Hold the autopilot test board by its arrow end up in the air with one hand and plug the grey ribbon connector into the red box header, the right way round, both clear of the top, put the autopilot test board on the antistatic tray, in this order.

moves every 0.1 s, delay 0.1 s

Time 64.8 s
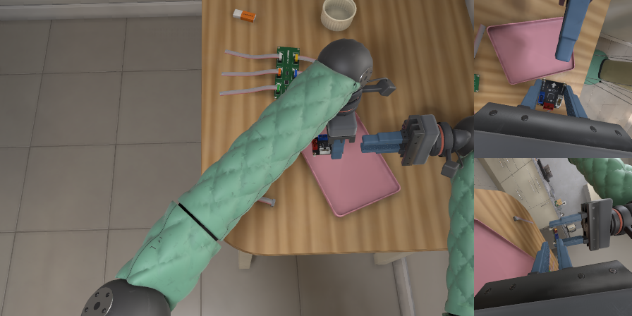C569 R561692331401512500489403522016e599698206 L548694331512597478498478402043e461645245

R490498499e508497507
R483499499e509497507
R478500499500500499500e502497507
R476500499
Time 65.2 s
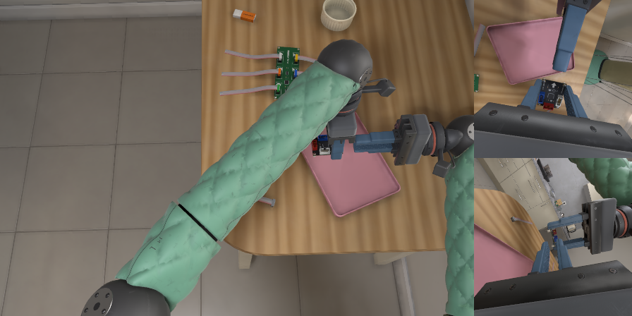C569 R555692331401512499488403522016e601698205 L548695331512597478498478402043e461645244

R476500499
R478501498
R480501498
R485500498
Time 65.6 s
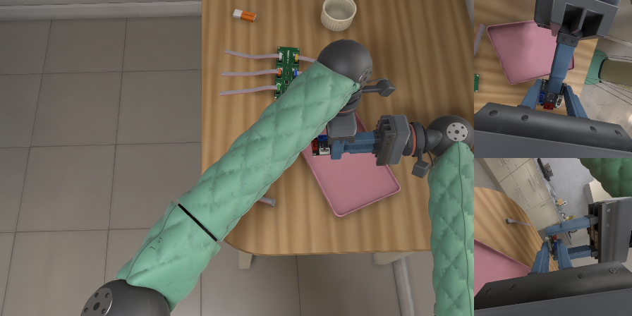C569 R546693331401512499488403522016e597698205 L548695331512597478498478402043e461645244

R489499499
R495499499
hold
hold
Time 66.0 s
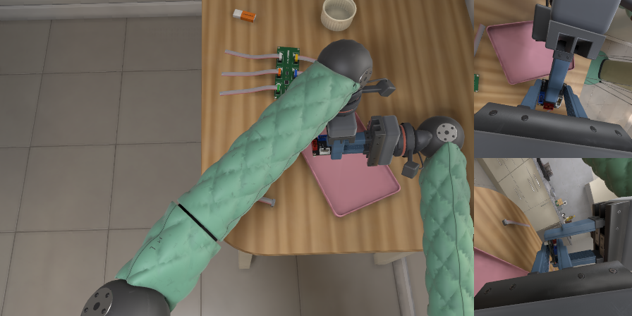C569 R544693331401512499488403522016e596698205 L548695331512597478498478402043e461645244

R499498498500499500484
hold
R499498499500500500500
hold
R500498499
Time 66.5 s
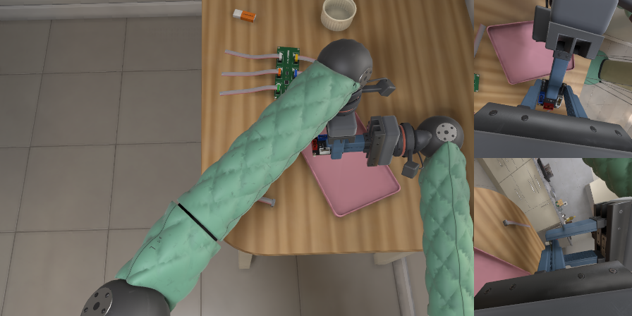C569 R544694331401512499488403522001e596698205 L548694331512597478498478402043e461645245

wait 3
L499499498500500500518
hold
hold
L499498499
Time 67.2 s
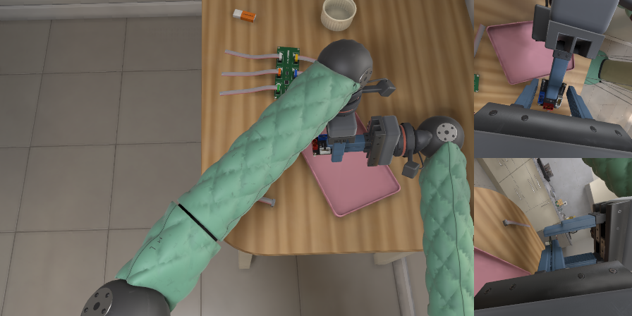C569 R544694331401512499488403522001e596698205 L548695331512597478498478402061e461645244

L496496499
L490493500
L479489501
L468484502
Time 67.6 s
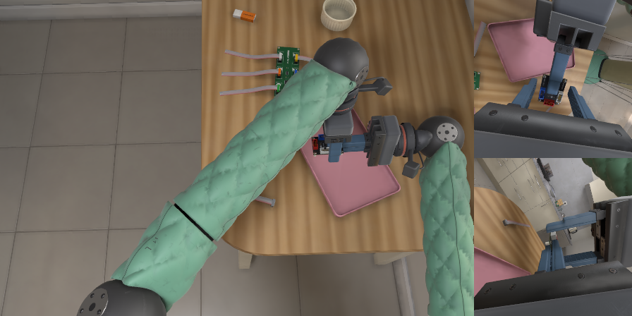C569 R544694331401512499488403522001e596698205 L544693331512597478498478402061e458645244

L460481503
L459481503500498500500
L466485501499495501480e483491500
L477492498498491502500
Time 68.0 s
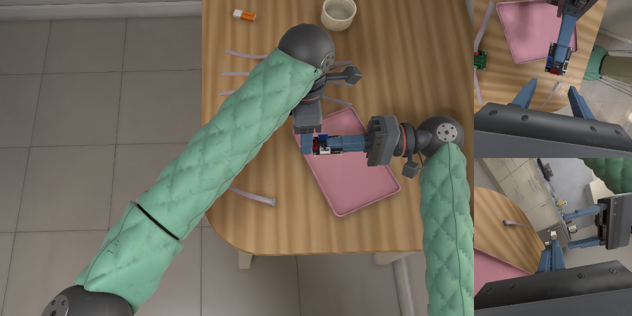C569 R544694331401512499488403522001e596698205 L528686333512597478501478402058e447642243

L488498496498486502500
L496504494498483502500
L498506493497481503500
L499506493497481503500
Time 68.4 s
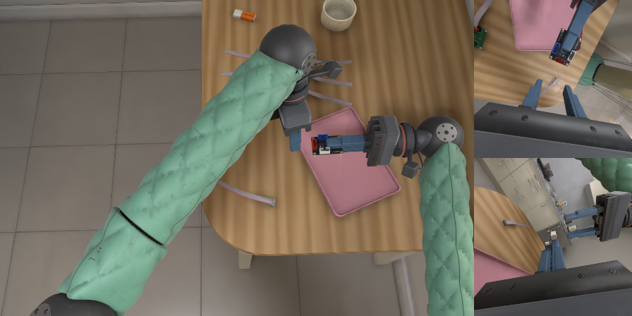C569 R544694331401512499488403522001e596698205 L525687331514597478524475406041e444645240

L499506493498481502500
L499506493498481502500
L499505493498481503500
L499506493497481503500
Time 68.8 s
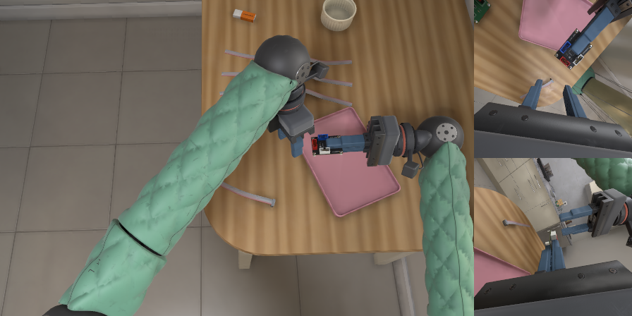C569 R543694331401512499488403522001e596698205 L524690329516596479550474418041e443649236

L499506493497482502500
L499505493498482502500
L499506493498481503500
L499506493497481503500
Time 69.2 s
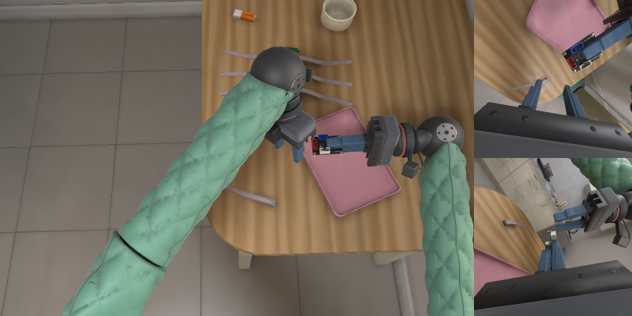C569 R544694331401512499488403522001e596698205 L524693327518596480571473435041e443654233

L499506493497482502500
L499506493498481502500e503507496
L499505494498481503500
L499505494498481503500
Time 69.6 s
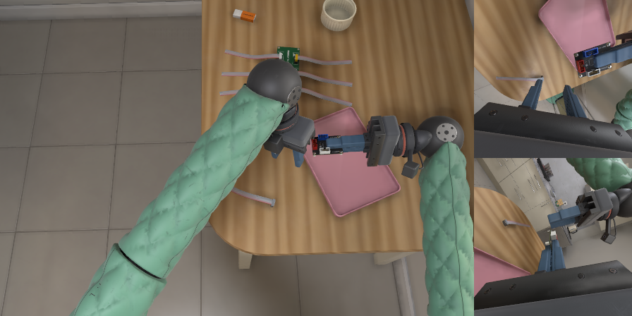C569 R544694331401512499488403522001e596698205 L524696324520596482587474458041e442658229

L499507493497482502500
L498506493498482502500
L499506493498481502500
L499506494498481502500
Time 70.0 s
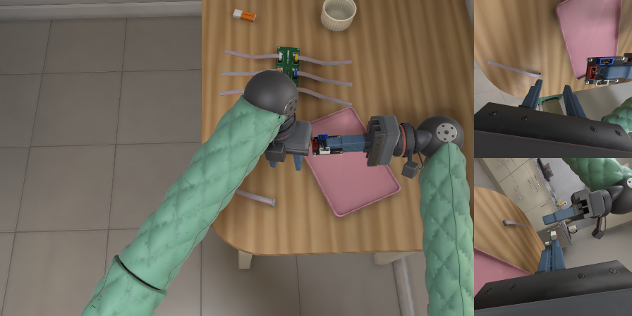C569 R544694331401512499488403522001e596698205 L523699322522596484596476484041e442663225

L499505494497481503500
L499506493497481503500
L499506493498481503500
L498506494498482502500
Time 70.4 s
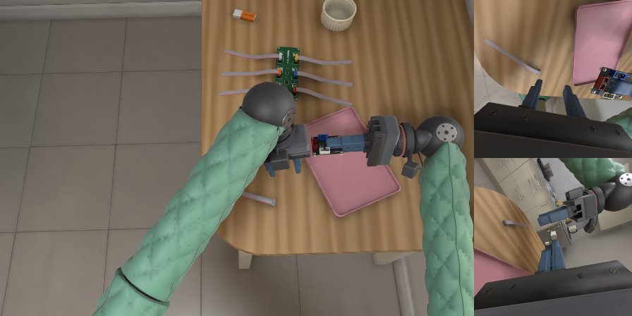C569 R544694331401512499488403522001e596698205 L523702320522597487597480512041e443667221

L498506493497482502500
L499506494497481503500
L499506494498481503500
L499506494498481503500
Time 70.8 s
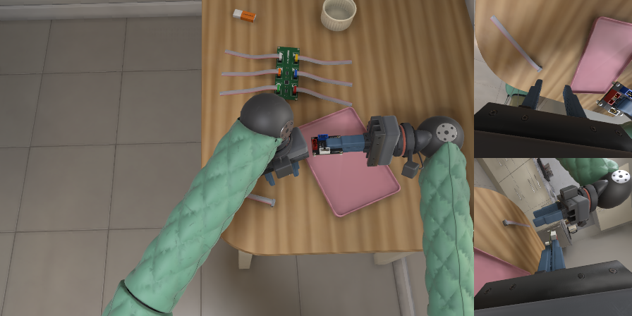C569 R543694331401512499488403522001e596698205 L522706318521597489591484538041e444671217

L499506493498481502500e504506495
L499506493498481502500
L498505493498481503500
L498505493497482503500
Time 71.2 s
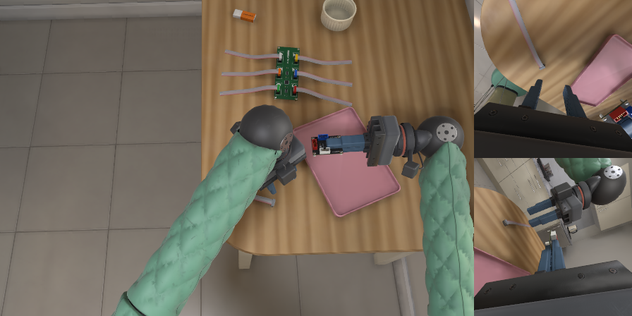C569 R544694331401512499488403522001e596698205 L521708315521597492577489563041e445675213

L499506493497482502500
L498506494498481502500
L498506494498481503500
L498507493498481503500
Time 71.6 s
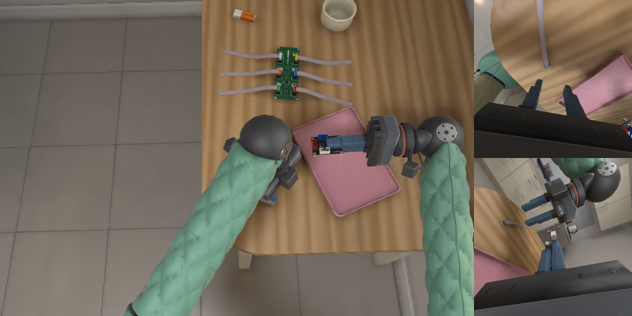C569 R544694331401512499488403522001e596698205 L521712313519598493558494581041e447679209

L499506494498481503500
L498507493497482502500
L499509494498485502500
L499515495499488502500
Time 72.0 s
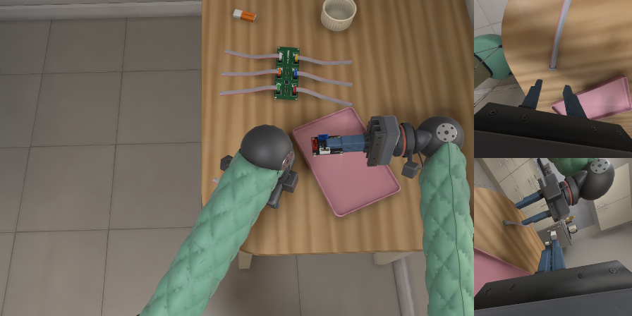C569 R544694331401512499488403522001e596698205 L520715311518598494536499593041e450683204

L499516497499493501500
L499513498
L500507499
L500503499
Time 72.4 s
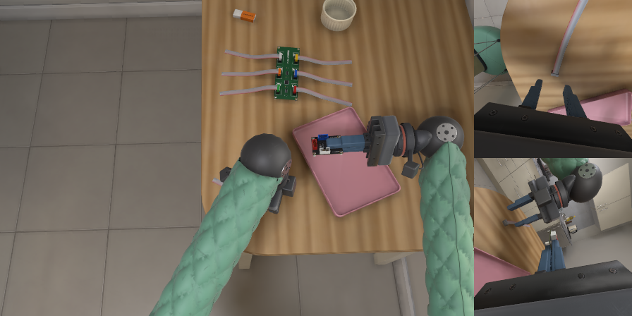C569 R544694331401512499488403522001e596698205 L520721310517598495530500596041e452685202

hold
hold
hold
L500502499500500501494
L500505499
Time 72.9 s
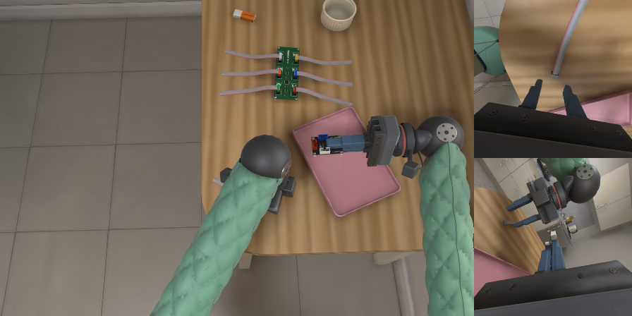C569 R544694331401512499488403522001e596698205 L520722310517598495530500595040e452685202

L499509499501499500500
L499511500
L499512499e502498504
L500509499500500500500
